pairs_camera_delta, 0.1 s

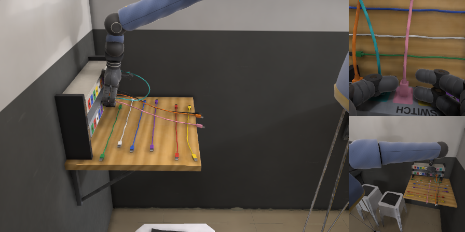R -286 -64 1395, -16 83 54, -4 54 -84, 23, tips 0 -23 158, 15 22 160, -15 22 160. Base. Camera 1557, 1 -88 -47

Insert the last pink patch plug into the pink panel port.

position x=+3 y=-7 z=-4 rotation rx=-0.1 ry=-0.4 rz=-0.3 grip=-1 thumb thumb_x=+0 thumb_y=+0 thumb_z=+0 index index_x=+0 index_y=+0 index_z=+0 middle middle_x=+0 middle_y=+0 middle_z=+0 | base forward=+0 left=+0 turn_left=+0.0
